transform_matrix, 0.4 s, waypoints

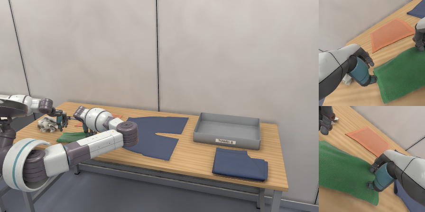R 777 -65 827, -2 0 -100, 100 7 -2, 35, tips 21 30 154, 30 86 155, 5 84 154. L 761 148 873, 3 0 -100, -98 -17 -3, 36, tips 21 -30 153, 30 -86 154, 6 -86 154. Base. Camera -722 -1092 1799, 87 29 -40, 31 -95 -2
right matrix: -0.071 0.997 -0.022 0.777 0.997 0.071 -0.001 -0.065 0.001 -0.022 -1.000 0.827; gripper: 0.035; thumb: 0.021 0.030 0.154; index: 0.030 0.086 0.155; middle: 0.005 0.084 0.154
left matrix: 0.172 -0.985 0.028 0.761 -0.985 -0.172 -0.003 0.148 0.008 -0.027 -1.000 0.873; gripper: 0.036; thumb: 0.021 -0.030 0.153; index: 0.030 -0.086 0.154; middle: 0.006 -0.086 0.154
base: 0.000 0.000 0.000

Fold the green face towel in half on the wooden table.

right matrix: -0.072 0.997 -0.025 0.778 0.997 0.072 0.000 -0.066 0.002 -0.025 -1.000 0.835; gripper: 0.037; thumb: 0.022 0.029 0.153; index: 0.030 0.087 0.155; middle: 0.005 0.087 0.155
left matrix: 0.156 -0.987 0.026 0.762 -0.988 -0.156 -0.001 0.148 0.005 -0.025 -1.000 0.873; index: 0.030 -0.087 0.154; middle: 0.006 -0.087 0.154
